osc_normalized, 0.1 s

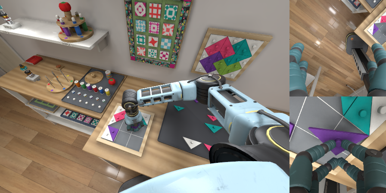R 386 -72 77, -11 0 -99, -6 -100 1, 7, tips 18 -10 131, 19 13 131, -19 5 130, -19 -6 130. L 472 392 553, 0 0 -100, 0 -100 0, 112, tips 19 66 131, 19 -66 131, -19 -66 131, -19 66 131. Base. Head -21 52. Camera 124 -26 685, 57 -22 -79, -36 -93 0

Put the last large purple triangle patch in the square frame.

[0.069, 0.101, -0.001, -0.006, -0.011, 0.081, 1.00, 0.000, 0.000, 0.000, 0.000, 0.000, 0.000, 0.000, 0.000, 0.000, 0.000, 0.000, 0.000, 0.000, 0.000, 0.000, 0.000, 0.000, 0.000, -1.00, 0.000, 0.000, 0.000, 0.000, 0.000, 0.000, 0.000, 0.000, 0.000, 0.000, 0.000, 0.000, 0.000, 0.000, 0.000, 0.000, 0.000]
